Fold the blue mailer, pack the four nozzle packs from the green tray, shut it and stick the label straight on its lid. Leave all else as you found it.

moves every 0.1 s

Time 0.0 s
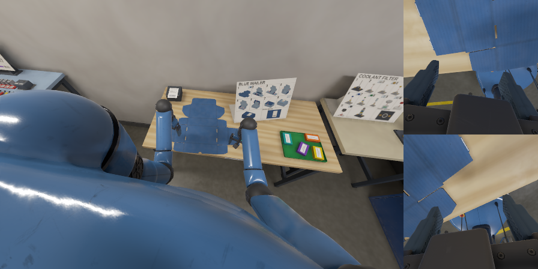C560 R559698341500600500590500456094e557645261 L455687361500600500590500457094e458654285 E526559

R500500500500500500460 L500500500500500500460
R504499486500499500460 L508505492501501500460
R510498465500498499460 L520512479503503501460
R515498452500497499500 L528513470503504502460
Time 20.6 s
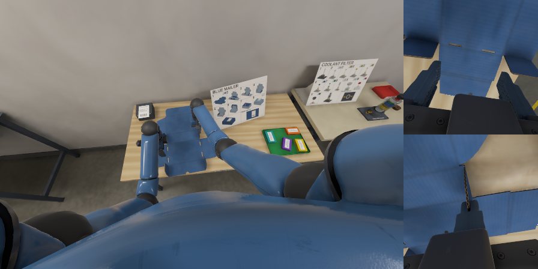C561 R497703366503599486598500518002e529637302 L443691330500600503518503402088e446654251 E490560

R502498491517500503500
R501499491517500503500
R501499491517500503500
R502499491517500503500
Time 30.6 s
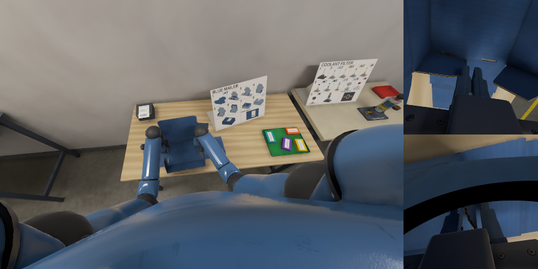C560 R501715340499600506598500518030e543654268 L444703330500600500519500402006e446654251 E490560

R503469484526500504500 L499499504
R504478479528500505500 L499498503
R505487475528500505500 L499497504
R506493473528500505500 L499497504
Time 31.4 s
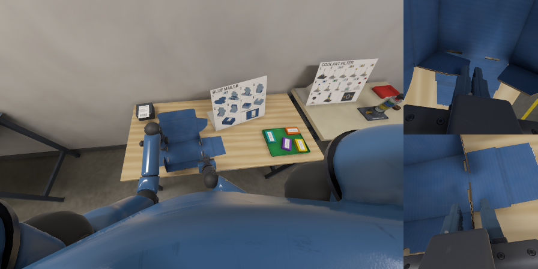C560 R505703321487568573598499518030e579650235 L443701333500600500519500402007e446653254 E490560

hold
hold
hold
hold
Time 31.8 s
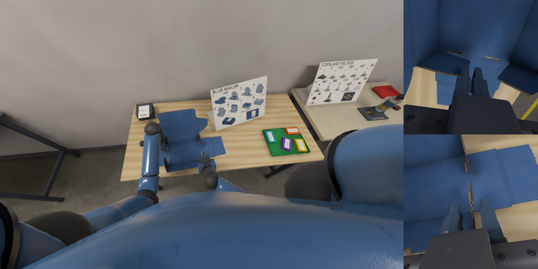C560 R505702321486566574598500518030e579650235 L443701333500600500519500402007e446653254 E490560

R501500499
R501500498
hold
hold
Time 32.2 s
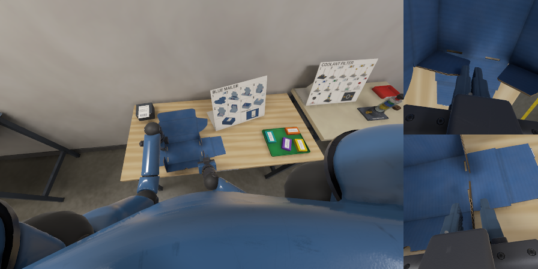C560 R505702320486566574598500518030e580650235 L443701333500600500519500402007e446653254 E490560

hold
R500500500500500500470
hold
hold
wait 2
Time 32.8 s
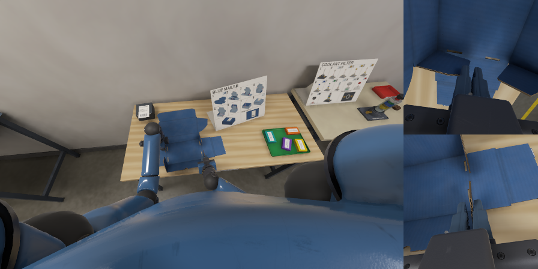C560 R505703320486566574598500518012e580650235 L443701333500600500519500402007e446653254 E490560

hold
hold
hold
R500500503496500499500
R499500506489500498500
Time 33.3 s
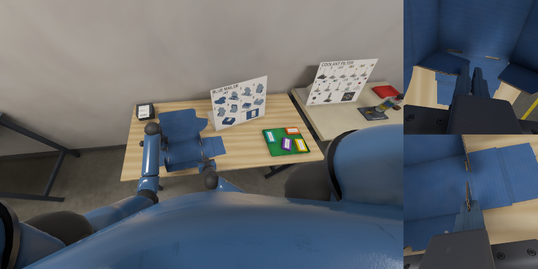C560 R505702321486568572598500518002e579650235 L443701333500600500519500402007e446653254 E490560

R499500508485500497500
R499501509484500497500
R498502509484500497500
R498503509483501497500
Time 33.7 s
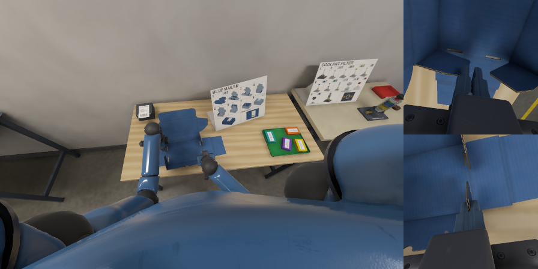C560 R505702325490584554598500519002e568653238 L443701333500600500519500402007e446653254 E490560

R498504509483501497500
R499505509484500497500
R499506509484500497500
R499507509484500496500
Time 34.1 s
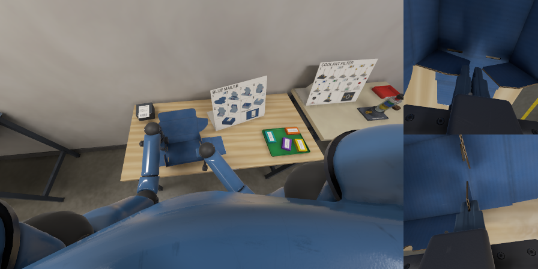C560 R504703328493594533598501518002e556655248 L443701333500600500519500402007e446653254 E490560

R499508508484500496500
R499509508484501497500
R499510507484501497500 L500502500
R499511506484500497500 L501503499
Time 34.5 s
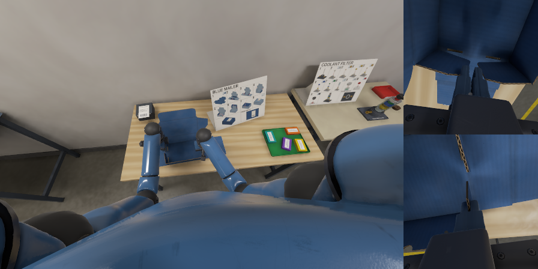C560 R503705332499600504598500518002e546655263 L443701333500600500519500402007e446653254 E490560

R500509504488500497500 L501505497
R500507501494500498500 L501507495
L502508494
R501505499 L502507495
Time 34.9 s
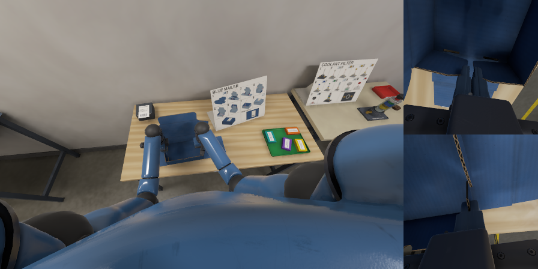C560 R503706333501600492598500519002e542653269 L443702331500600500519500402006e446654252 E490560

L502508494
R501505499501501500500
L501508495
hold
hold
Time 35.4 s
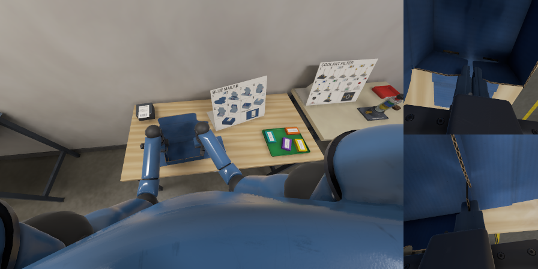C560 R503706333501600492598500518002e542653269 L443703331500600501519501402005e446654251 E490560

R500505499501500500528 L501508495499500500495
hold
hold
L501507496
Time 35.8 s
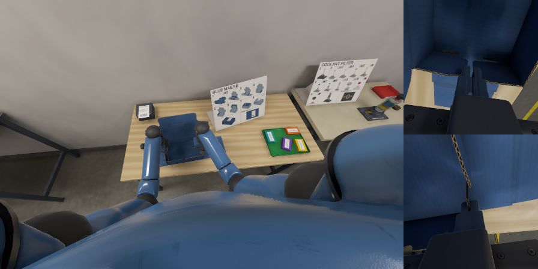C560 R503706333501600492598500519002e542653270 L443703330500600501519501402000e446654251 E490560

hold
hold
R500501501
hold
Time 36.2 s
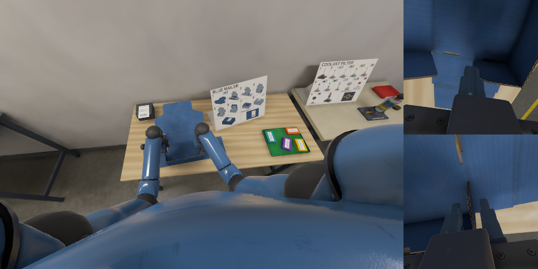C560 R503707333501600492598500518030e543653269 L444704330500600500519500402000e446654250 E490560

R499503506502500500500 L500503500
R496511517505500501500 L499504502
R495517522505500501500
R497520518504500500500
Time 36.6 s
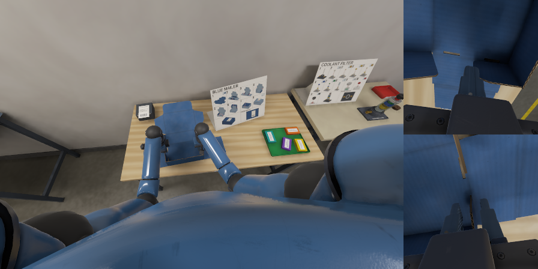C560 R502711338500600497598500519030e541653272 L443704330500600500519500402000e446654251 E490560

R498519511
R499514505
R499508501
R499503500
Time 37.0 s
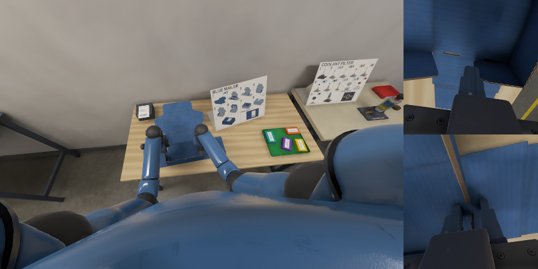C560 R501718342500600500598500519029e541652273 L443704330500600500519500402000e446654251 E490560

hold
hold
R500503500500500500470
hold
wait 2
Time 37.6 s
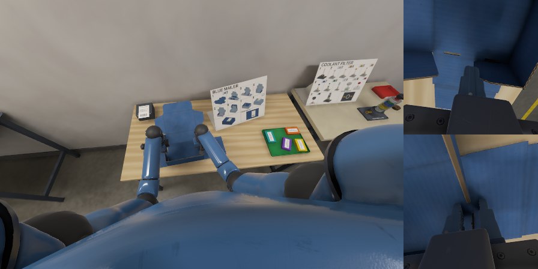C560 R501718342500600500598500519019e541652273 L443704330500600500519500402000e446654251 E490560

hold
hold
hold
hold
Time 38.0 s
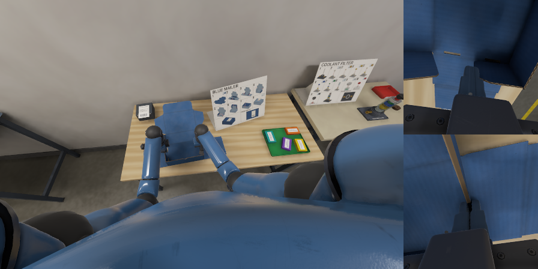C560 R501718342500600500598500519006e541652273 L443704330500600500519500402000e446654251 E490560

L500500500502500500500
L499494499506500501500
L499488497508500502500
R500503500 L500486497509499502500
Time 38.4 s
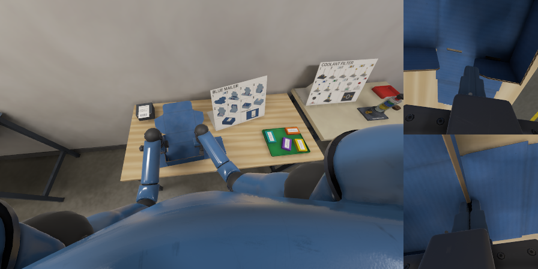C560 R501718342500600500598500519006e541652273 L443701329499600507519508402000e446655246 E490560

L500488498510499502500
L500490499510500502500
L500491500509500502500
L500492501509500502500
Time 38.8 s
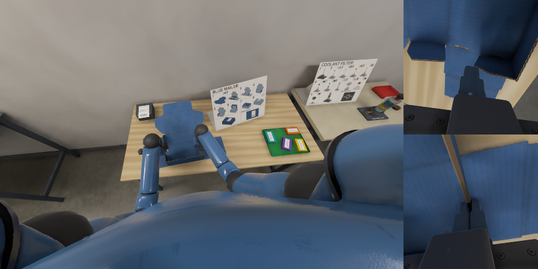C560 R501718342500600500598500519006e541652273 L443696329495597524519524405000e446655238 E490560

L500494501507500501500
hold
hold
hold
hold
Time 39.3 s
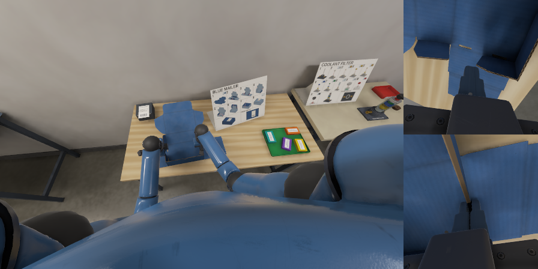C560 R501718342500600500598500519006e541652273 L443695329495596528519529406000e446656234 E490560

hold
L500501500
hold
L500501501
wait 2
L500500500500500500540
L499500500500500500540
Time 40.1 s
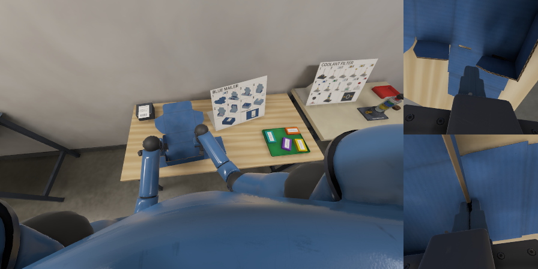C560 R501718342500600500598500519006e541652273 L443695329495596528519529406000e447656234 E490560

L499500501500500500540
L500500501500500500540
L500501501500500500540
L500501500500500500527
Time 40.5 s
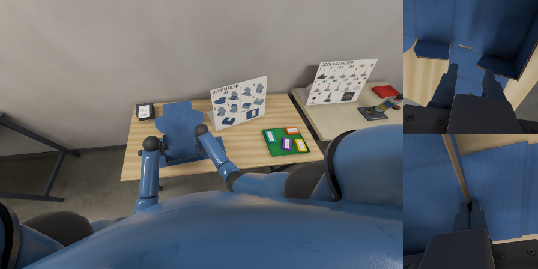C560 R501718342500600500598500519006e541652273 L443695329494596528519529406041e447656234 E490560

L500500500
hold
L500501501
L500508501
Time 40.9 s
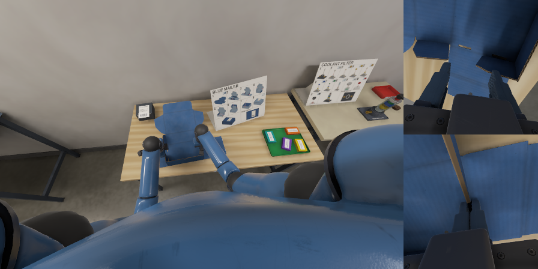C560 R501718342500600500598500519006e541652273 L443695329494596528519529406060e446656234 E490560

L500514501
L500510500
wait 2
R500503500500500500534
hold
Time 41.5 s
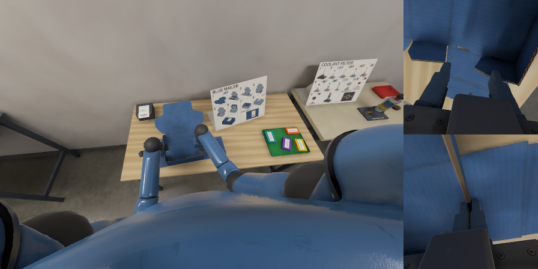C560 R501718342500600500598500519006e541652273 L443698329495596528519529406060e446656234 E490560

hold
hold
hold
hold
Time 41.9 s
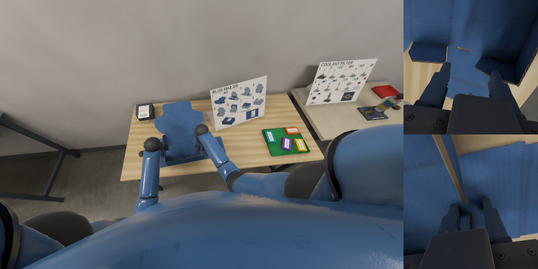C560 R501718342500600500598500519037e541653273 L443698329494596528519529406060e446656234 E490560

hold
hold
R498493502498500500500
R497475507496500499500
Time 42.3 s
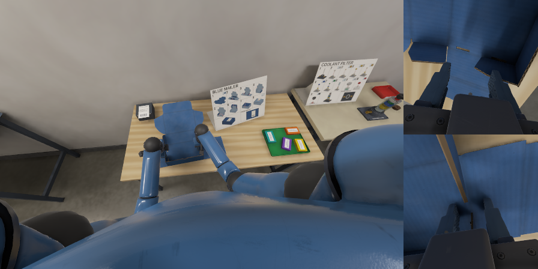C560 R501716342500600499598500519040e540652273 L443698329495596528519529406060e446656234 E490560

R496468516493499498500 L499504500
R495476524490499498500
R494486531489500498500
R493492533489500498500
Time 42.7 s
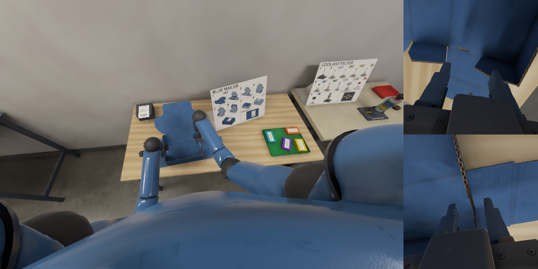C560 R499706352503599486598500519040e534646289 L443698329495596528519529406060e446656234 E490560

R494496531490500498500
R495497526491500498500
R495498522493500498500
R497498516495500499500
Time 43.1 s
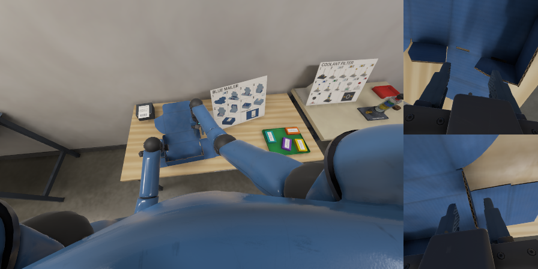C560 R497705364506596472598500520040e526630310 L443698329495596528519528406060e446656234 E490560

R499499508
hold
R499501500500500500500
R499500500
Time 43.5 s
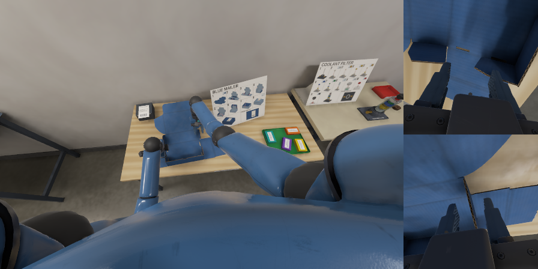C560 R496704366506595470598500519040e524625314 L443698329495596528519528406060e446656234 E490560

hold
R500501500500500500460
hold
hold
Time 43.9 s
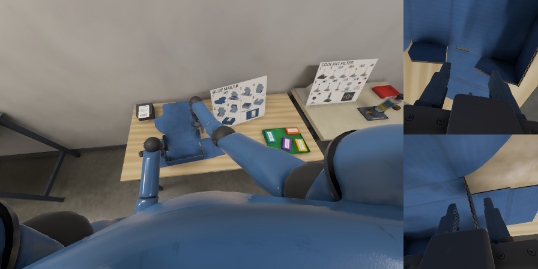C560 R496704365506595470598500519039e525626314 L443698329495596528519528406060e446656234 E490560

hold
hold
hold
hold
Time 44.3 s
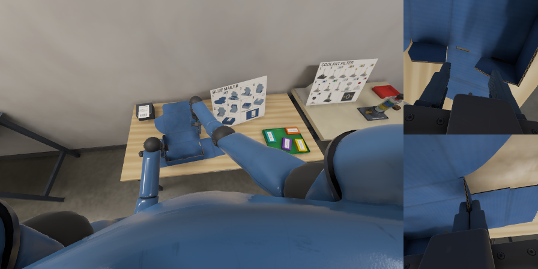C560 R496704365506595470598500519006e525626314 L443698329495596528519528406060e446656234 E490560

hold
R499500500502500500500
R500499497508500501500
R501498495512500502500
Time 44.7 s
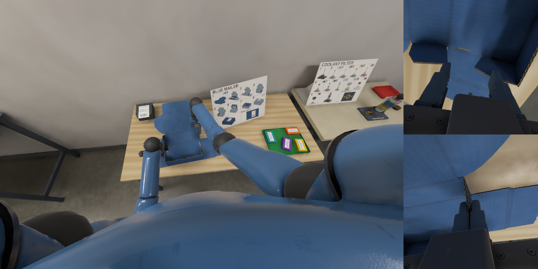C560 R497704365505597478598500520006e526631309 L443698328495596528519528406060e447656233 E490560

R502498492514500503500
R502498491515500503500
R502499491516500503500
R501500492516500503500
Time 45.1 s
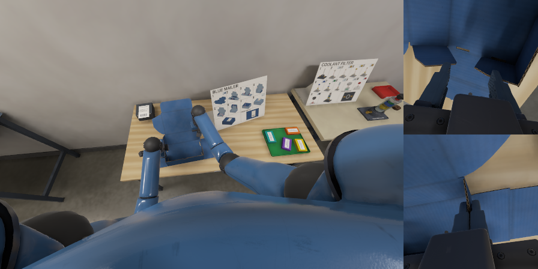C560 R497703361500600502598500519006e533645291 L443698329495596528519528406060e446656234 E490560

R501501491516500503500
R502501491516500504500
R502501491517500504500
R501502492517500503500
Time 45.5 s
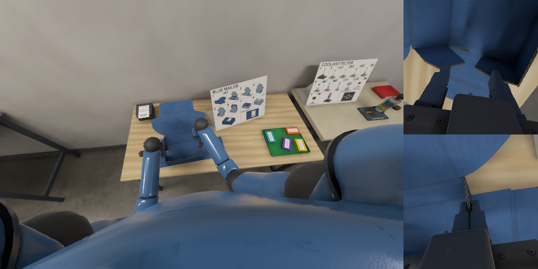C560 R498703357494596528598500519006e540652274 L443698329495596528519528406060e446656234 E490560

R501503492516500503500
R501503492516500503500
R502504492516500503500
R501505492516500503500
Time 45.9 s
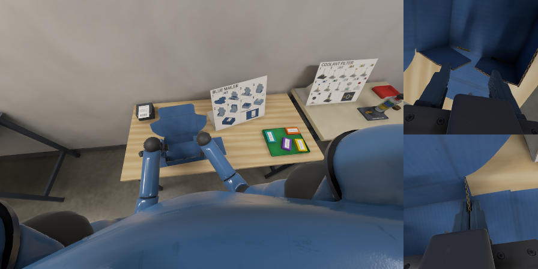C560 R499704354490587549598500519006e548655259 L443698329495596528519528406060e446656234 E490560

R501506492516500503500 L499505500498500500500
R502506493516500503500 L500506501494500499500
R501505495510499502500 L500508501489500498500
L499509501486500497500
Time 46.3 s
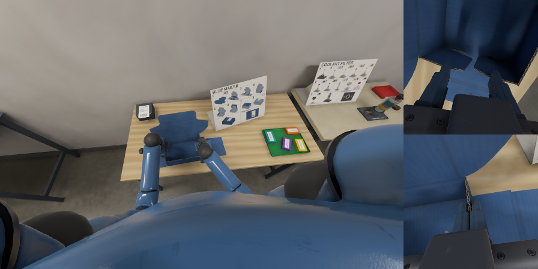C560 R499705351487573567598500520006e555655249 L443699329497599516519516403060e446655240 E490560

R500503501500500500500 L499508500486500497500
L499508500487500498500
L499506500492500499500
hold
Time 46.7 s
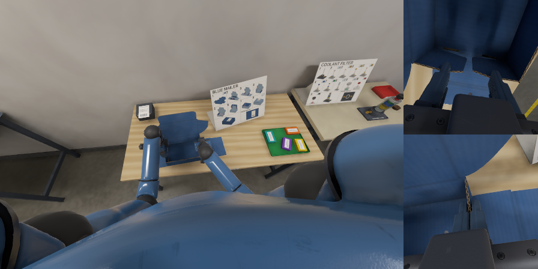C560 R499705351486573567598500520006e555655249 L443700329500600501519501402060e446654250 E490560

R499502501 L499506501498500500500
hold
hold
R499501502500500500530 L499506501499500499488
